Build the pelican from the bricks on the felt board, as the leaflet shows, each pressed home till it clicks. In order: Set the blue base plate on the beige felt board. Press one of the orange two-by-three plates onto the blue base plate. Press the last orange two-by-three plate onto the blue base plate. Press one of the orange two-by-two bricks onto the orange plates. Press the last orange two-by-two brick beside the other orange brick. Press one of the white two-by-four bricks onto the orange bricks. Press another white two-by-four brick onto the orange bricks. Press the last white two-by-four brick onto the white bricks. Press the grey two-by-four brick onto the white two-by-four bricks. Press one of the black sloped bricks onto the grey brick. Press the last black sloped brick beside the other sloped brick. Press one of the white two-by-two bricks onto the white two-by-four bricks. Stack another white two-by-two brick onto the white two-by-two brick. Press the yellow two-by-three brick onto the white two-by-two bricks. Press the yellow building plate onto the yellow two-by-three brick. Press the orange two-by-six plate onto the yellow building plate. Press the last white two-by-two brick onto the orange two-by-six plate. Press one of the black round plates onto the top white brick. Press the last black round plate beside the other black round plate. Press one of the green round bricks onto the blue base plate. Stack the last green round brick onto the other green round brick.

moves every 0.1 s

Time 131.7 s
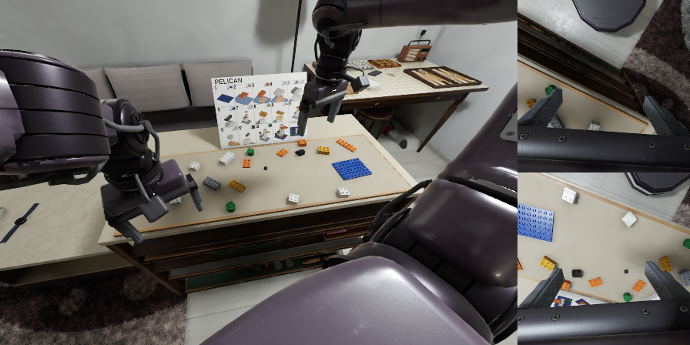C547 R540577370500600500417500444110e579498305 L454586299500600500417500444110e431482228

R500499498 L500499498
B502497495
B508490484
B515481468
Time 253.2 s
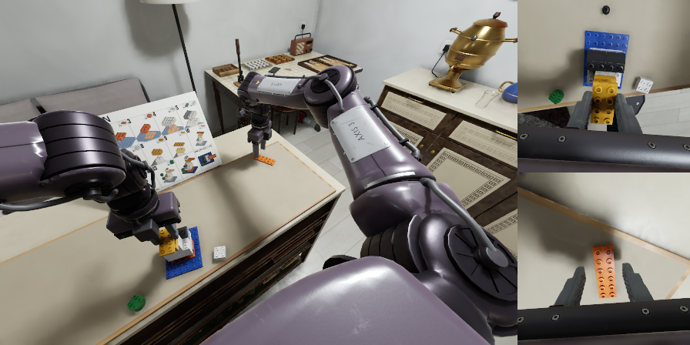C547 R500632405500600500548500588050e535541340 L445605299500600500594500533031e401509244

R501508498 L501501498
R500516497 L501504497
R500518497500499500500 L501505498
R501513498e493517500 L500504499500501500500
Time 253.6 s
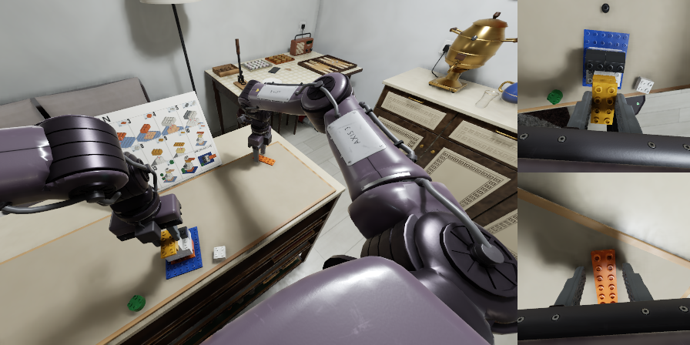C547 R500638405500600500547500588050e534544341 L446607299500600500594500533031e401509244

R501507498 L497502499
L496501499
L498501499
L501501499
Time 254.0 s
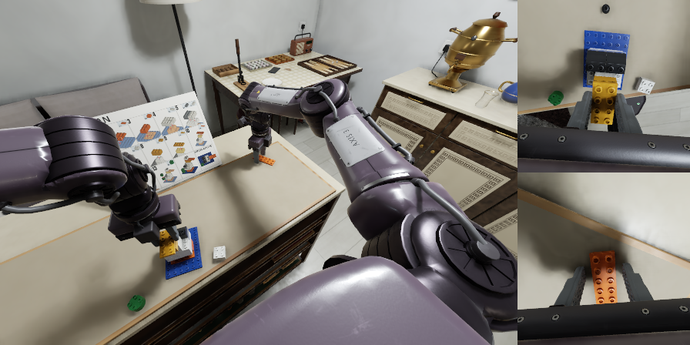C547 R500640405500600500548500588050e534547341 L445607299500600500595500532031e401509244

L501501498
L499501496
L499500497
L499501499
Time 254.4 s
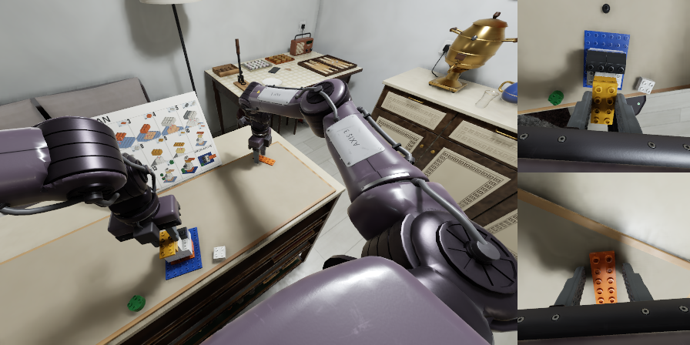C547 R500640405500600500547500588050e534547341 L445607299500600500595500532031e401509244

L500507500
L500512500
L500511500
hold
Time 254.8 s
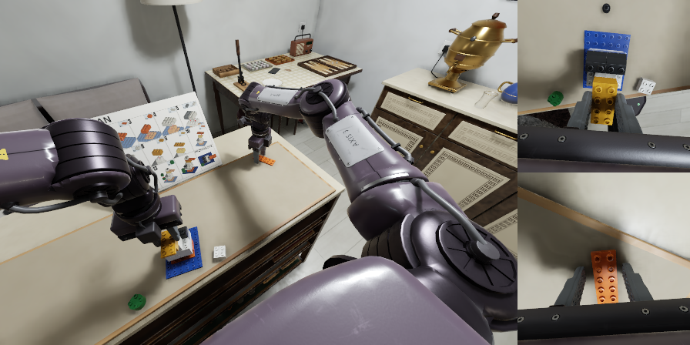C547 R500640405500600500548500588050e534547342 L445608300499600500595500532031e401510246

L500505499
L500501499e502499500
L500500499e502498500
hold
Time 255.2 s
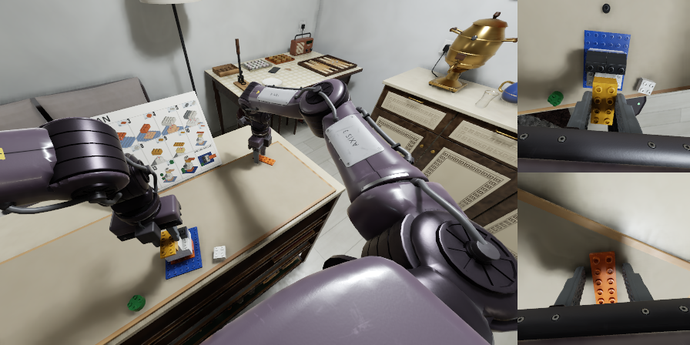C547 R500640405500600500548500588050e534547341 L445608299500600500595500533031e402509244

hold
hold
R500498498500500500460 L500500498500500499512
R500499498500500500460
